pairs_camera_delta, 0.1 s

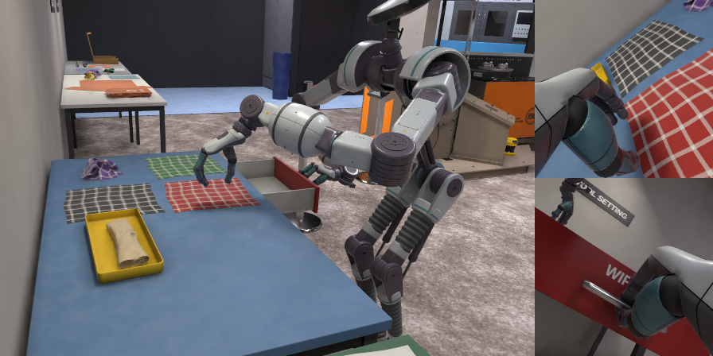R 151 30 2037, -81 58 -13, -46 -75 -47, 0, tips 20 51 152, 28 64 153, 7 61 152. L -164 2 1466, -6 95 30, 94 -4 33, 56, tips 21 -20 153, 30 -96 155, 6 -96 154. Base. Camera 1433, 4 -94 -33

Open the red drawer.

R: position x=+4 y=-2 z=+1 rotation rx=+0.1 ry=+0.0 rz=-0.1 thumb thumb_x=+5 thumb_y=+26 thumb_z=-12 index index_x=+0 index_y=-16 index_z=-7 middle middle_x=+0 middle_y=-6 middle_z=-3 | L: position x=+0 y=+0 z=+0 rotation rx=-0.1 ry=-0.1 rz=+0.1 grip=+1 thumb thumb_x=+0 thumb_y=+0 thumb_z=+0 index index_x=+0 index_y=+0 index_z=+0 middle middle_x=+0 middle_y=+1 middle_z=+0 | base forward=+0 left=+0 turn_left=+0.0
